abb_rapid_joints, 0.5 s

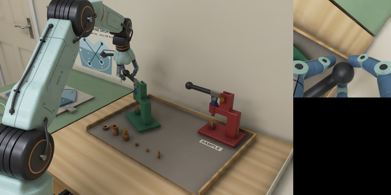R joints -18 31 72 2 50 15, 612 219 172, 27 17 -95, 96 0 27, 23, tips 0 -20 147, 16 10 146, -18 10 146. Torso joints 207. Base. Camera -285 -564 653, 71 54 -45, 59 -81 -3
MoveAbsJ [-18.0,31.2,71.7,2.0,49.5,14.8], vmax, fine, tool0;
g_MoveTo 23.5;
Set_thumb [0.0,-19.9,146.7];
Set_index [16.4,9.7,146.0];
Set_middle [-17.5,10.2,146.4];
Set_torso [207.1];
Set_base [0.0,0.0,0.0];

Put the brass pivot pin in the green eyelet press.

MoveAbsJ [-18.0,31.1,71.8,2.0,49.5,14.8], vmax, fine, tool0;
g_MoveTo 55.5;
Set_thumb [0.0,-35.9,146.7];
Set_index [30.8,18.2,147.1];
Set_middle [-30.5,18.2,146.3];
Set_base [0.0,-0.2,0.0];
